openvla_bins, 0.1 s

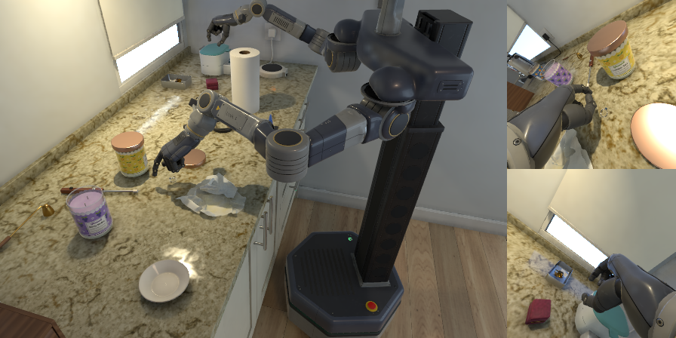R -167 -549 1515, -39 68 62, -89 -44 -8, 16, tips 15 25 124, 15 68 125, 6 44 74, -10 40 66, -21 39 60. L -226 7 1046, -4 79 61, 91 -22 35, 0, tips 33 -78 94, 29 -110 121, 6 -40 64, -10 -37 59, -22 -37 54. Base. Camera 678, -1 -80 -61

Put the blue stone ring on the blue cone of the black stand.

128 128 128 128 128 128 43 128 128 128 128 128 128 128 128 128 128 128 128 128 128 128 124 127 129 129 118 118 1 128 128 128 128 128 128 128 128 128 128 128 128 128 128 128 128 128 128
